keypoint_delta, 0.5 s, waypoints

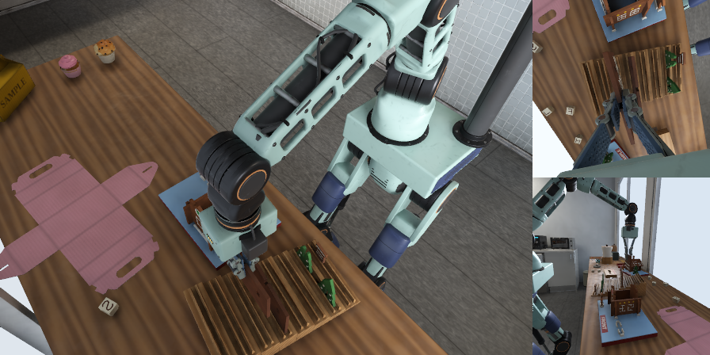R -37 638 308, 0 100 4, 83 -2 56, 6. Base. Camera 1690, 0 78 62, 100 0 0

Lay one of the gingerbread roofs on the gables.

R476488552501490572475478580 B500500500
